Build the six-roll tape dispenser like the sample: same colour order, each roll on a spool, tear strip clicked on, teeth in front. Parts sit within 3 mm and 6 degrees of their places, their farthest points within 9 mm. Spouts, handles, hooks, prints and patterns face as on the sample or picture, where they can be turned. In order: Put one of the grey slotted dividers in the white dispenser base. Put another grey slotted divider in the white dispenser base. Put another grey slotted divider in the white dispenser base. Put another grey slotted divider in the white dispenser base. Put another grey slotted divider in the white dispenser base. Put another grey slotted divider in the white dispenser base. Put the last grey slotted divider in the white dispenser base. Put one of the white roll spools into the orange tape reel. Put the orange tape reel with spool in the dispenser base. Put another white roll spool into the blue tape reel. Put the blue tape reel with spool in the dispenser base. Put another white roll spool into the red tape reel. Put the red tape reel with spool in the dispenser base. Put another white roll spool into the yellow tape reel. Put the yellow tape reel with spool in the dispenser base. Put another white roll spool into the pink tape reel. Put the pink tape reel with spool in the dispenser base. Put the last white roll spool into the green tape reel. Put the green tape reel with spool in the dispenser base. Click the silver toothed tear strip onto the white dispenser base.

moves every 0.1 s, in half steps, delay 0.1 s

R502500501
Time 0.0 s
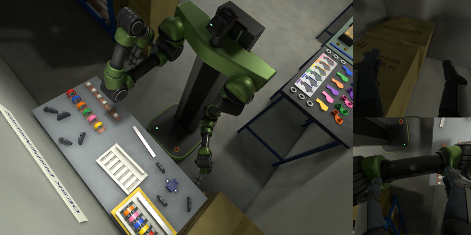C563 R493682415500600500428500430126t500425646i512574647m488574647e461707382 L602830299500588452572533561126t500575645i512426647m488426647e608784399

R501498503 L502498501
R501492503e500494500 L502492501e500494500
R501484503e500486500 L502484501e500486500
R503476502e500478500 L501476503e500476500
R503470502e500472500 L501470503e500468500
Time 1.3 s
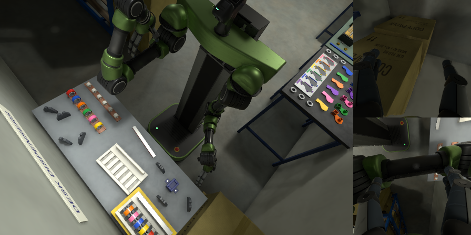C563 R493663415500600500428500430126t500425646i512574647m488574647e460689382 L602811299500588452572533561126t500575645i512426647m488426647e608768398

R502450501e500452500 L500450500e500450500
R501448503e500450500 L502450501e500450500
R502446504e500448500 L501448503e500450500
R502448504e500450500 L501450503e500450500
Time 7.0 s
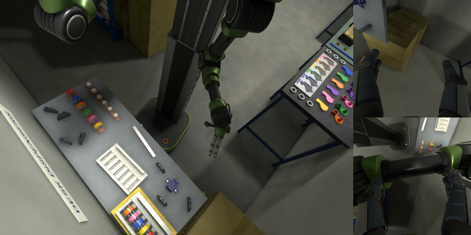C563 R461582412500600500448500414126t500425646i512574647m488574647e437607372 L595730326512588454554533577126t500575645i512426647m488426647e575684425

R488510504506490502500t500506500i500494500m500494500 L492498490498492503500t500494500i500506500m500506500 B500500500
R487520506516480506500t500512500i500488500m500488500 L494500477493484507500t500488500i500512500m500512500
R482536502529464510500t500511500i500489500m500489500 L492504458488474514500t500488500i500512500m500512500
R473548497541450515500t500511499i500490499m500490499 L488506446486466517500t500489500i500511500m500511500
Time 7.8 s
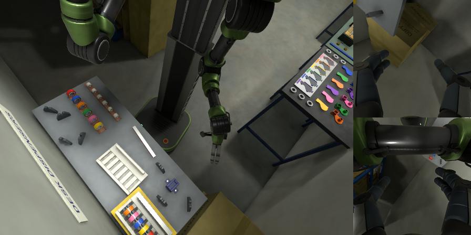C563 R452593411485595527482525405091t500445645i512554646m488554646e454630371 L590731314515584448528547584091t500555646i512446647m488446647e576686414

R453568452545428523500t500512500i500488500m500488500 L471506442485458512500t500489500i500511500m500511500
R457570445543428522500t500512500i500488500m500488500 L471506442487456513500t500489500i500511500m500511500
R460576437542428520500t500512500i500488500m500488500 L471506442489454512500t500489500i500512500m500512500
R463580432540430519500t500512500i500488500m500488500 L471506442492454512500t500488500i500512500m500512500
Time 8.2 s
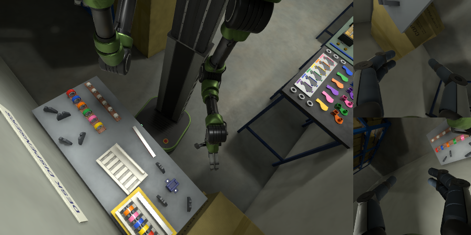C563 R442605403459582540517551415063t500460646i512539647m488539647e471653380 L585732304523581446502555583065t500542646i512459647m488459647e577688405

R465586426539430521500t500512500i500488500m500488500 L469506441495454511500t500488500i500512500m500512500
R468592426538432518500t500512500i500488500m500488500 L470506444497454512500t500487500i500513500m500513500
R469600427538432518500t500511500i500488500m500488500 L470506444498454513500t500487500i500513500m500513500
R470608430538432518500t500511497i500491498m500491498 L472506445500456514500t500494498i500505499m500505499
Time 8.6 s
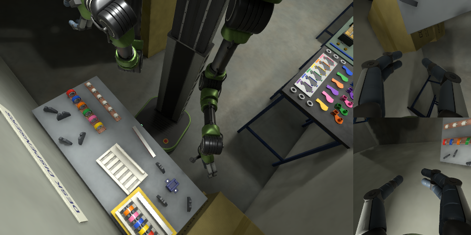C563 R435619390434565536540572443034t500474646i512525647m488525647e480671400 L581734293533581451475557578037t500528646i512473647m488473647e576688392

R469616431538432518500t500503500i500497500m500497500 L472506445502456516500t500479492i500516495m500516495
R467622435537434517500t500509497i500493498m500493498 L472506448502456518500t500494498i500505498m500505498
R462626438538436516500t500522489i500482493m500482493 L474508449504456519500t500481493i500516495m500516495
R459630442538436516500t500504499i500497499m500497499 L476508450506458521500t500507503i500496502m500496502
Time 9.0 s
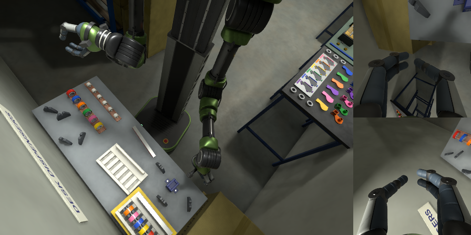C563 R429638376416550520547586481017t500483644i512517646m488517646e483684426 L576736283537584461450554568006t500511642i512487644m488487644e574687379

R454632446538434516500t500492504i500505503m500505503 L476508450506460523500t500508504
R453634447536434514500i500510504m500510504 L476508450505460525500t500512505
R454634450536434514500 L476510453504460527500
R458634451536434512500 L478510454504462527500
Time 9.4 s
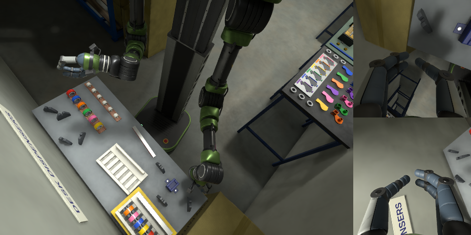C563 R422661365409540496539590519013t500485645i512515646m488515646e482688451 L571738274534590474428543554015t500516645i512484646m488484646e573683366

R466630451537432510500 L479512455504462529500
R472628448538430508500 L479512455503462531500
R483622446540430508500 L480516458501464532500
R491620446540430508500 L482518459498464532500
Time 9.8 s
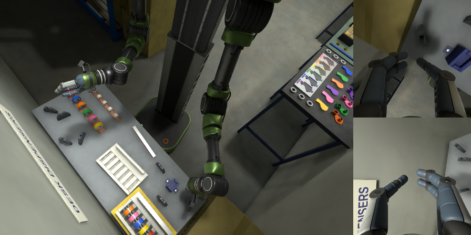C563 R416684355413539469519584550017t500482646i512517646m488517646e484687466 L567740266523596483411528536018t500518645i512483646m488483646e574679356

R499616447542430506500 L484524463498466532500
R504614450544430506500 L485526468496466531500
R509610453547430505500 L488526475496470528500
R511606459547430505500 L491522484494476523500
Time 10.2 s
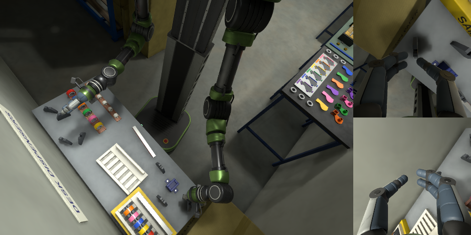C563 R416705345430547446491569572018t500482646i512517646m488517646e488687467 L564744259508599486402510516018t500518645i512483646m488483646e576676350

R511604466548430503500 L497514491496486514500
R509600472550432504500
R505596482553432504500
R503590488553430504500
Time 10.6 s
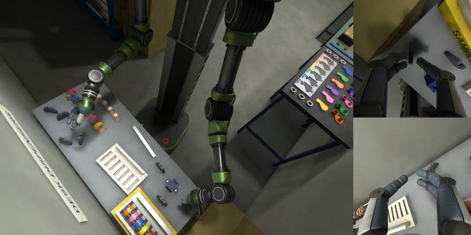C563 R419724338453562437457546578018t500482646i512517646m488517646e485688458 L562748257499599485400500505018t500518645i512483646m488483646e578676349

R498580496555430503500
R494570501557430502500
R489556505557430502500
R488544507555432501500
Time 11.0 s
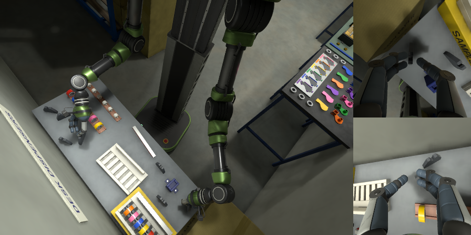C563 R419740336475580446426520564018t500482646i512517646m488517646e474687444 L562748257499599485400500505018t500518645i512483646m488483646e578676349

R489530505552436501500
R491520503548442501500
R494512501542452499500
R497506501534460499500
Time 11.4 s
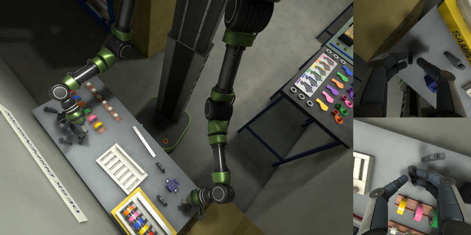C563 R417747337492594467406504534018t500482646i512517646m488517646e460682427 L562748257499599485400500505018t500518645i512483646m488483646e578676350

R501502503526470498500
R503498502517480499500
hold
R501498503
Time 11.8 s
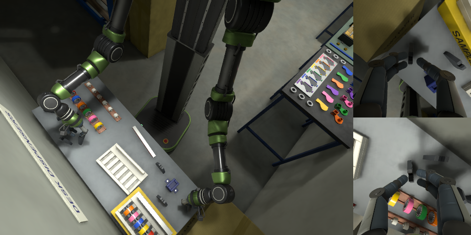C563 R417748337498598483401500515018t500482646i512517646m488517646e453676417 L562748257499599485400500505018t500518645i512483646m488483646e578676350

hold
hold
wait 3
R501498503 L499496504
hold
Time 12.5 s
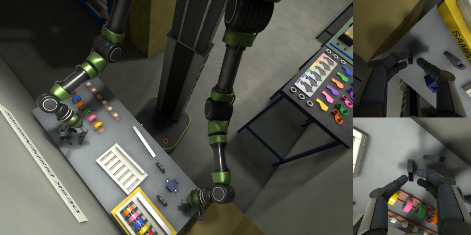C563 R417748337498599484401500513018t500482646i512517646m488517646e453675416 L562748257499599485400500505018t500518645i512483646m488483646e578676350

hold
hold
R503506502500498500500 L501506506
R506516502 L503516507500498500500
R506526502 L504528505
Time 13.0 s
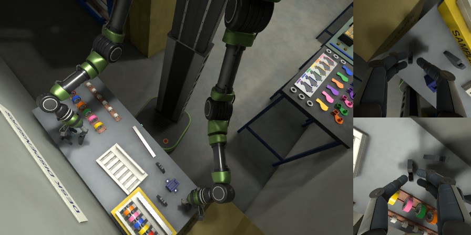C563 R417748337498599484401500513018t500482646i512517646m488517646e453675416 L562748257499599484400500505018t500518645i512483646m488483646e578676350

R506530502 L504532505
R503530502 L502532504500498500500
R503526502 L502526504
R501516503 L501516503
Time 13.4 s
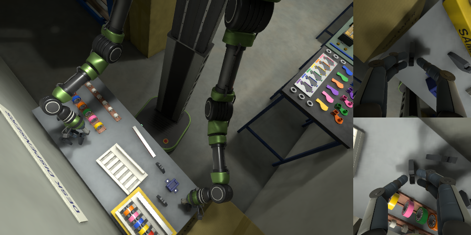C563 R418753337498599484401500512018t500482646i512517646m488517646e452675415 L563753257500599485400500504018t500518645i512483646m488483646e578676349

hold
hold
hold
R501500503t500505500i500497500m500497500
Ri500496500m500496500
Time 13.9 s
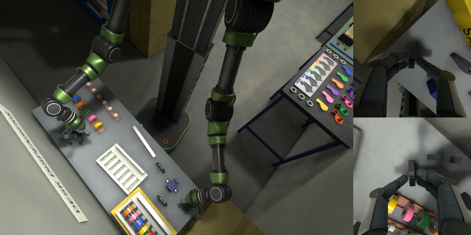C563 R418756337498599484401500513018t500482646i512517646m488517646e452674414 L563756258500599485400500503018t500518645i512483646m488483646e578675349

Rt500505500i500496500m500496500
Rt500505500i500496500m500496500
Rt500501500i500496500m500496500 L501498503
Rt500502499i500499500m500499500
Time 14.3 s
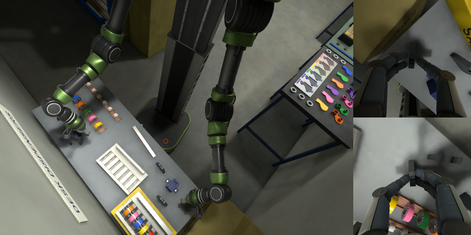C563 R418756337498599484401500513009t500487646i512514647m488514647e452674414 L563756258500599485400500503018t500518645i512483646m488483646e578675349

R501488503t500505498i500497499m500497499
R504476501501502498500t500509496i500496498m500495498
R519464486501508498500t500510496i500494497m500494497
R540458472503514499500i500493497m500493497
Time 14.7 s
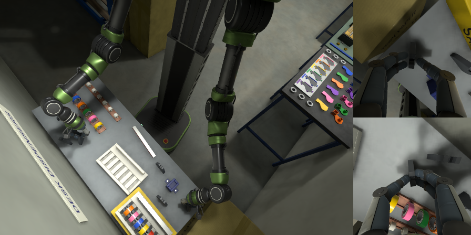C563 R419754337498599484401500513008t500488646i512513647m488513647e452675415 L563756258500599485400500503018t500518645i512483646m488483646e578675349

R565460452503522499500
R584466438506528499500
R596474427504532498500
R600480425504532498500
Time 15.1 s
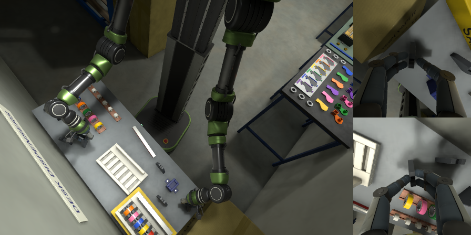C563 R428748330497599487403500524007t500489645i512513646m488513646e457676414 L563756258500599485400500503018t500518645i512483646m488483646e578675349

R603486424504532498500
R602488426504532498500
R602490426504532498500
R602490426502532497500
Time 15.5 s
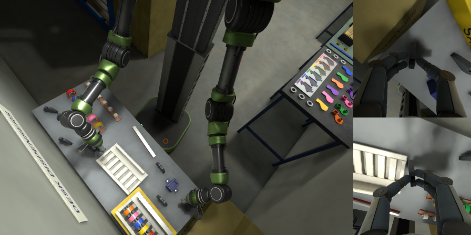C563 R446745316496600491410500543007t500489645i512513646m488513646e464675408 L563756257500599485400500503018t500518645i512483646m488483646e578675349

R600492425502530497500
R598494428502530497500
R584496438502526497500
R568500452502520497500
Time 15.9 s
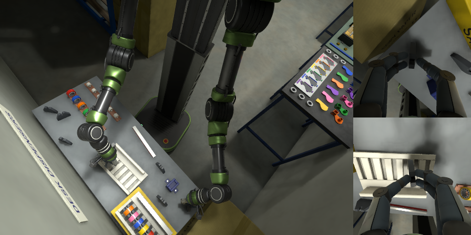C563 R463744303496600495419500559007t500489645i512513646m488513646e470670399 L563756257500599485400500503018t500518645i512483646m488483646e578675349

R540510472501512498500
R517518489
R502516501
hold
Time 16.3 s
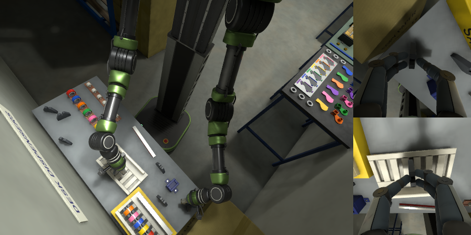C563 R472746296496600497425499566007t500489645i512513646m488513646e473665392 L563756257500599485400500503018t500518645i512483646m488483646e578675349

hold
hold
hold
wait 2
R501500503500502500500
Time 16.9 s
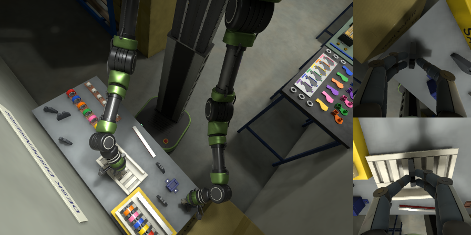C563 R472747296496600496425500566007t500489645i512513646m488513646e473664391 L563756257500599485400500503018t500518645i512483646m488483646e578675349

R502504504503504502500
R503506502
R503506502504504505500
R502506501503502502500
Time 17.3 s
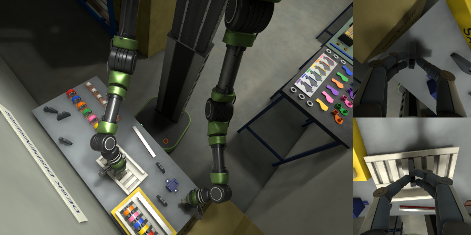C563 R473749296495600498426498568007t500489645i512513646m488513646e473663390 L563756258500599485400500503018t500518645i512483646m488483646e578675349

R499508502
R496506499
R492504497499500502500
R497504501490500508500
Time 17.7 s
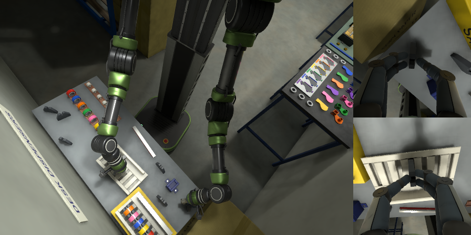C563 R472750295495600499427496568007t500489645i512513646m488513646e473661387 L563756257500599485400500503018t500518645i512483646m488483646e578675349

R503508509483500515500
R507512514484500513500
R507508512
hold
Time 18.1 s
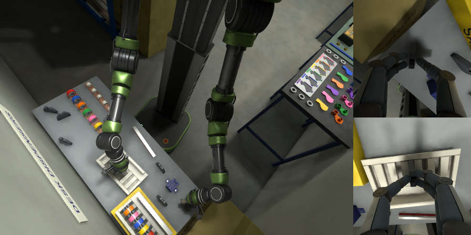C563 R473752296488599492427497568007t500489645i512513646m488513646e475666393 L563756258500599485400500503018t500518645i512483646m488483646e578675349

hold
hold
hold
R499498504t500507497m500492497
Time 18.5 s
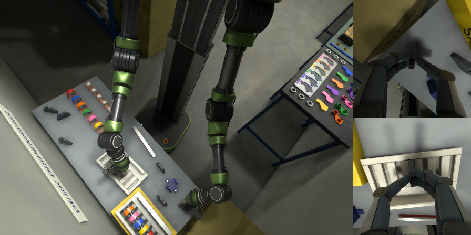C563 R473753296487599491427497568007t500489645i512513646m488513646e476667394 L563756257500599485400500503018t500518645i512483646m488483646e578675349

hold
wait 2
R499498504
hold
hold
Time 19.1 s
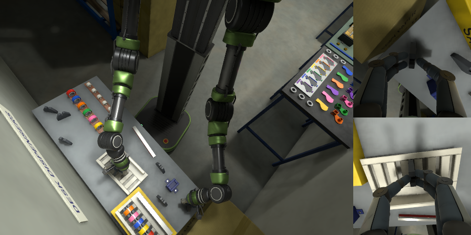C563 R473753296487599491427497568007t500489645i512513646m488513646e476667394 L563756258500599485400500503018t500518645i512483646m488483646e578675349

hold
R499496504t500504499i500496499m500496499 Lt500495500i500504501m500504501
R499492504t500501500i500499500m500499500 L499500502
R499484502t500498500i500502500m500502500 Lt500495500i500504500m500504500
R498474503500502500500t500497500i500503500m500503500 Lt500495500i500506500m500506500
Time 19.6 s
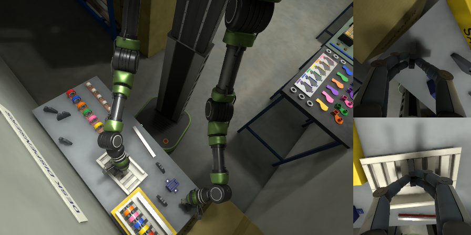C563 R473752296487599491427497568008t500488646i512513647m488514647e476667395 L563756257500599485400500503011t500514646i512486647m488486647e578675349

R494468516500506500500t500497500i500504500m500504500 Lt500497500i500506500m500506500
R486466532499512497500 L499496504t500498499i500501499m500502499
R471472558499522494500t500497500i500501500m500501500 L499486504t500495498i500503498m500503498
R455476578498532492500t500497500 L497472505t500491496i500505497m500505497
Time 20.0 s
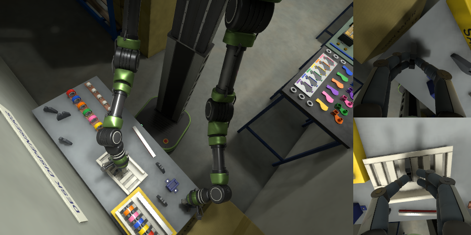C563 R472747299488599492430497572015t500485646i512517647m488517647e476671399 L563756257500599485400500503008t500514646i512488647m488488647e578675349

R438482593498540492500 L482450509500506500500t500491496i500506497m500507497
R426488597498544492500 L462434518502514501500t500491496i500507497
R415492592497546493500 L432432529503522499500
R409496583497546493500 L408438537503526499500m500508497
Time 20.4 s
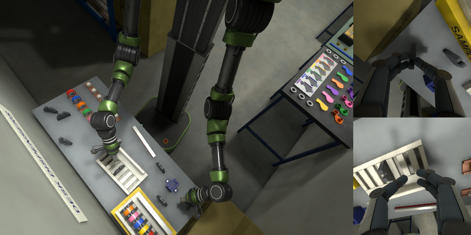C563 R461744314491599493449502586018t500482646i512517647m488517647e475680416 L559748259499599485400500508007t500512645i512488646m488488647e577677351

R401498573497546493500 L390450542504526498500
R396500566496544492500 L382462547506528499500
R390500557496544492500 L379472549506528499500
R386502549494544494500 L376478549504528501500
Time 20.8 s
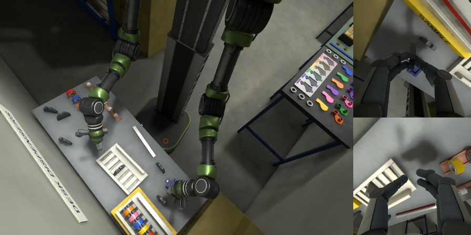C563 R444744326494600493475506597018t500482646i512517647m488517647e473684428 L540739266498599488403501524007t500512645i512488646m488488647e571678354

R384502538494544494500 L376482549504528501500
R382506529493544496500 L376488549504528501500
R380508518493546496500 L376492549506528499500
R380510511493546496500 L376498549504526498500
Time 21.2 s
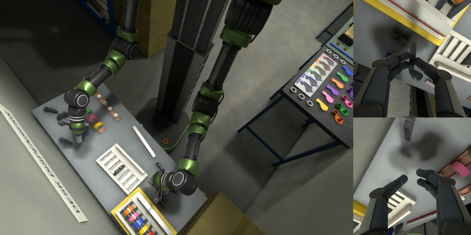C563 R423745333496599490502510600018t500482646i512517647m488517647e469685431 L518737275496600491408500540007t500512645i512488646m488488647e564678355

R387516504493544496500 L376502549504526498500
R398520497494538498500 L376506549503528499500
R421520496496530499500 L376512549504528501500
R448514494496522499500 L381518548503528499500
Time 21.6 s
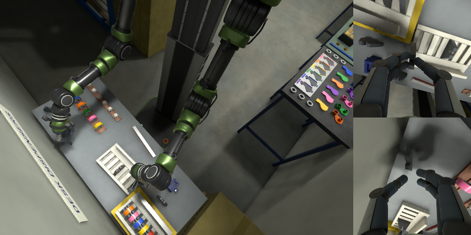C563 R404748333496599488527513595018t500482646i512517647m488517647e462682427 L496738283497600494416501555007t500512645i512488646m488488647e555675354

R473508497 L401530540503524499500
L426538532503520499500
L458540520
L483534511
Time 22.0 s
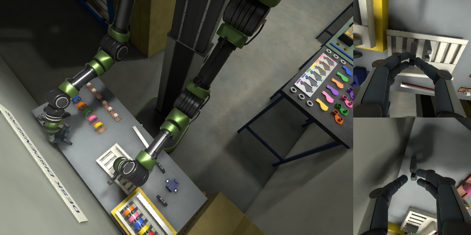C563 R398750332496599487534514593018t500482646i512517647m488517647e459680424 L479743289497600496425500566007t500512645i512488646m488488647e544670350

L498522503
hold
hold
hold
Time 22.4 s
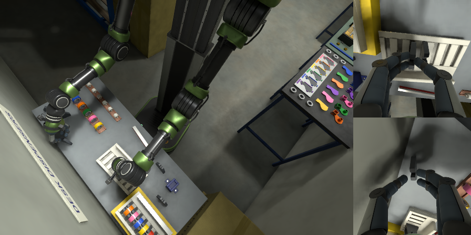C563 R399750332495599487534514593018t500482646i512517647m488517647e459681424 L478747290497600497425500567007t500512645i512488646m488488647e542667348

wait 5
R504498501 L503498502
L504498501
hold
hold
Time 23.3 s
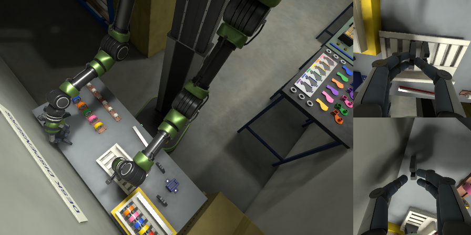C563 R399750332495599487534514593018t500482646i512517647m488517647e459681424 L478748290497600497425500567007t500512645i512488646m488488647e542667348

hold
R500504500500502500500 L502502501498500496500
R500512500 L503506499497498493500
R500520500 L503510499498498492500
R502524501 L500510500
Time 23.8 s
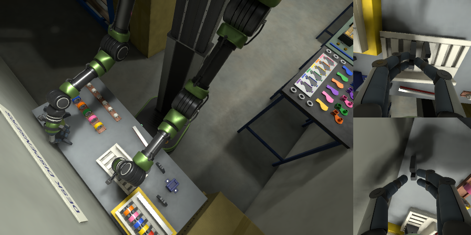C563 R399751332495599487534514593018t500482646i512517647m488517647e459680423 L479748290499600496425502566007t500512645i512488646m488488647e541667348

R502524501 L497508498
R502520501 L495506497499500502500
R502512504 L500506500492500509500
L507508507483500515500
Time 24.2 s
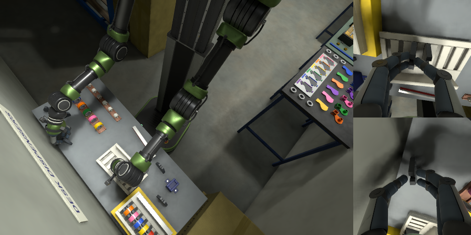C563 R399755332495599487535514593018t500482646i512517647m488517647e458680422 L478750289501600496425504566007t500512645i512488646m488488647e539665346

L512510511484500513500
R502498501 L511508509
R502498501500502500500
L503504502499500502500
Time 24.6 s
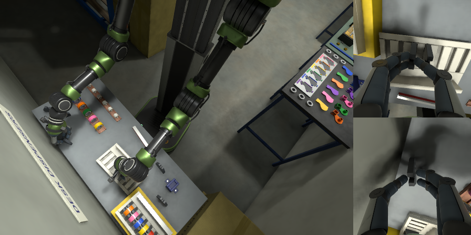C563 R399756332495599487535514593018t500482646i512517647m488517647e458680422 L479752290494599488425503566006t500512645i512488646m488488647e544671352

L502502501
hold
hold
R502498501t500505500i500496500m500496500 Lt500494498i500505498m500506497
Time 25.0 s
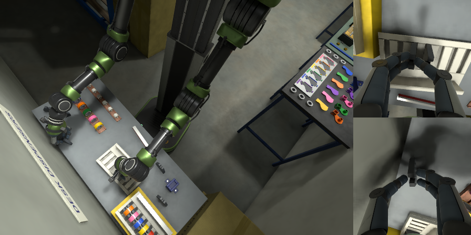C563 R399756332495599487535514592018t500482646i512517647m488517647e458680422 L479752290493599488425503566006t500512645i512488646m488488647e545672353

R502500501t500506500i500495500m500495500 L502494501t500498499i500502499m500502499
Rt500506500i500495500m500495500 L502484501t500501500i500499500m500499500
R502500501t500506500i500495500m500495500 L503474502t500502500i500498500m500498500
Rt500502499i500499499m500499499 L513466506500492500500t500503500i500497500m500497500
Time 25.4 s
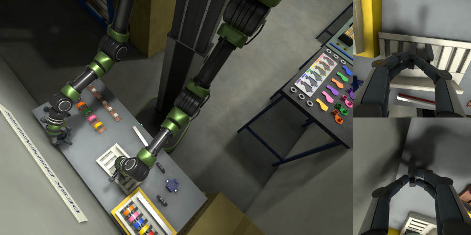C563 R399756332495599487535514592010t500487646i512513647m488514647e458680422 L479752290493599487425503566008t500513645i512487647m488487647e545672353

R502498501t500505497i500497498m500496498 L525464509500482500500t500503500i500497500m500497500
R503488502t500508496i500494497m500494497 L542468513500470500500t500503500
R504474501499498502500t500509496i500493498m500493498 L557474516500462500500
R524462492501486503500i500493498 L567480515499458502500t500502500
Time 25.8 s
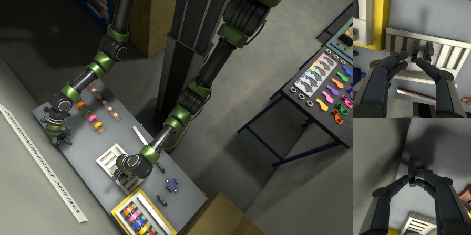C563 R399756332495599487535514593008t500488645i512513646m488513647e458680422 L482746291494599487419503559015t500516645i512484647m488484647e549676358

R545458482502474504500 L572484512499456502500
R569464472503462502500m500493497 L573488506499454502500
R581470465503458502500 L573490498502454501500
R589478461503454502500 L572492493500454500500
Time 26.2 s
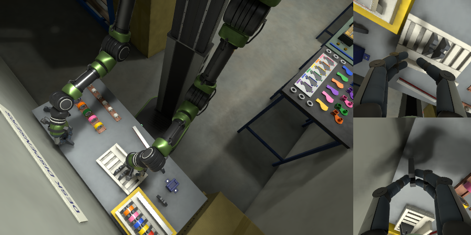C563 R405750329495599487523514596007t500489645i512513647m488513647e461681423 L494743293497599486407502536017t500518645i512483647m488483647e558682368

R592482460502454504500 L569492486500454500500
R593486461502454504500 L567492482499454502500
R593488461502454504500 L566492477499454502500
R593490461502454504500 L564494468497454501500
